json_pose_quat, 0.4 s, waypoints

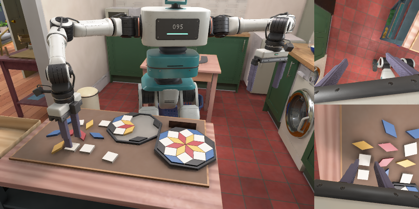R 510 -441 46, 0 0 -100, -95 31 1, 51. L 350 360 166, 0 0 -100, 20 -98 0, 128. Base. Camera 1180 -199 545, -88 9 -48, 10 100 1
{"right": {"position": [0.510, -0.441, 0.046], "rotation": [0.001, 0.589, -0.808, -0.003], "gripper": 0.051}, "left": {"position": [0.350, 0.360, 0.166], "rotation": [0.002, 0.995, 0.100, 0.001], "gripper": 0.128}, "base": [0.000, 0.000, 0.000]}

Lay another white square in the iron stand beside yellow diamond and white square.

{"right": {"position": [0.517, -0.448, 0.043], "rotation": [0.000, 0.589, -0.808, 0.001]}, "left": {"rotation": [0.000, 0.996, 0.093, -0.002]}, "base": [0.000, 0.000, -0.001]}
